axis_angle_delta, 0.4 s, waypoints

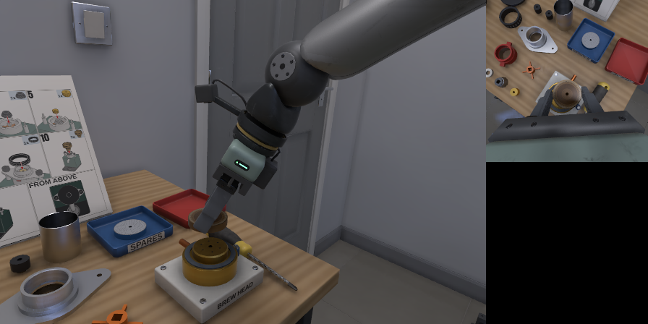R 450 158 108, 37 28 -89, 60 -80 0, 56. Camera 134 433 323, 65 -70 -31, -72 -69 5

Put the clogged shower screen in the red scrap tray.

position: 14.4 -8.2 -0.2; rotation: -0.01 0.02 -1.00 12.7; gripper: 5.0
